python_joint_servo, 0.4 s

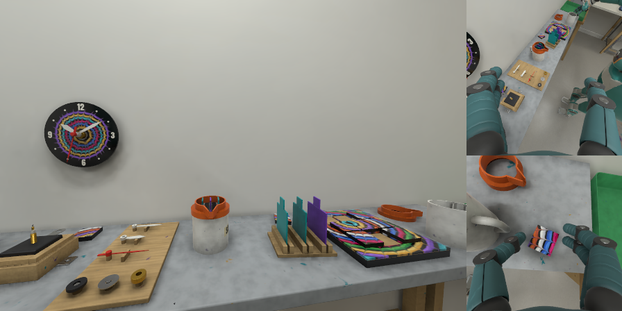R joints 35 88 -42 45 -47 45 -151, 482 -750 45, 62 -2 -78, 13 -98 13, 59, tips 0 -39 145, 12 37 146, -12 37 147. L joints 43 70 20 99 -62 98 -114, 423 315 349, 27 -77 -58, -92 -38 8, 126, tips 0 75 145, 12 -74 147, -12 -74 147. Torso joints 469. Base. Camera 198 -14 237, 99 -15 -5, -15 -99 0
right.servo_j([0.616, 1.532, -0.735, 0.780, -0.821, 0.793, -2.636])
right.gripper.move(0.059)
right.move_thumb(0.000, -0.039, 0.145)
right.move_index(0.012, 0.037, 0.146)
right.move_middle(-0.012, 0.037, 0.147)
left.servo_j([0.757, 1.228, 0.357, 1.734, -1.077, 1.714, -1.996])
left.gripper.move(0.126)
left.move_thumb(0.000, 0.075, 0.145)
left.move_index(0.012, -0.074, 0.147)
left.move_middle(-0.012, -0.074, 0.147)
torso.move(0.469)
base.move(0.000, 0.000, 0.000)

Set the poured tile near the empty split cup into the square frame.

right.servo_j([0.618, 1.471, -0.727, 0.718, -0.822, 0.794, -2.691])
right.gripper.move(0.048)
right.move_thumb(0.000, -0.031, 0.145)
right.move_index(0.012, 0.029, 0.146)
right.move_middle(-0.012, 0.029, 0.147)
